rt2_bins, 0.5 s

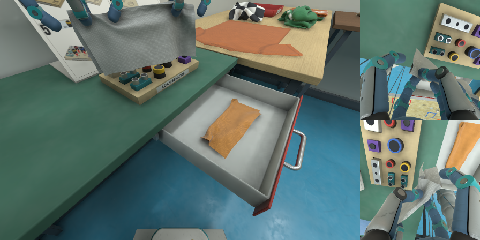R 467 10 944, -2 5 -100, -96 -28 0, 0, tips 0 -2 120, 50 0 123, 0 10 121, -98 0 107. L 394 131 944, 3 -5 -100, 93 37 1, 0, tips 0 5 120, 40 0 123, 0 -6 120, -35 0 123. Base. Head 0 46. Camera 159 0 981, 69 0 -72, 0 -100 0

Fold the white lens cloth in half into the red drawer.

0 127 127 128 128 128 128 255 128 128 128 128 128 128 128 128 128 128 128 128 128 127 128 128 128 128 255 128 128 128 128 128 128 128 128 128 128 128 128 128 128 128 128 128
